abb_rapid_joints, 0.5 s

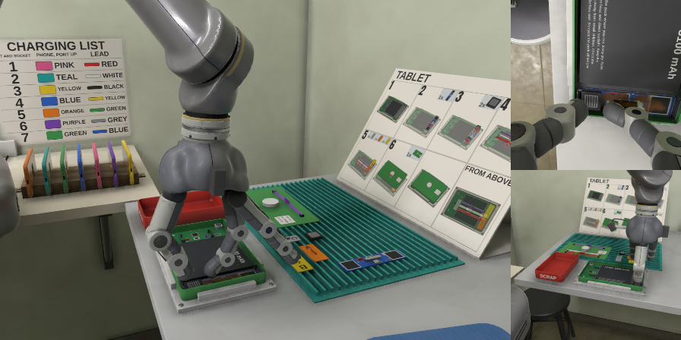R joints 16 24 -38 114 -2 60 -67, 357 -351 851, -9 1 -100, 98 -17 -9, 15, tips 0 -20 176, 30 125 157, 0 18 178, -30 125 157. Torso joints 637. Camera 146 -830 1152, 51 81 -31, 85 -53 0
MoveAbsJ [15.7,24.4,-38.0,114.2,-1.5,59.6,-67.1], vmax, fine, tool0;
g_MoveTo 14.8;
Set_thumb [0.0,-20.3,175.8];
Set_index [30.3,124.6,156.7];
Set_middle [0.0,17.9,178.3];
Set_ring [-30.3,124.8,156.9];
Set_torso [637.4];

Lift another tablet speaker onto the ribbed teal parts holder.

MoveAbsJ [16.4,25.6,-37.2,114.8,0.2,57.4,-67.2], vmax, fine, tool0;
g_MoveTo 15.3;
Set_thumb [0.0,-19.0,176.2];
Set_index [30.3,124.7,156.7];
Set_middle [0.0,16.7,178.5];
Set_ring [-30.3,124.7,157.0];
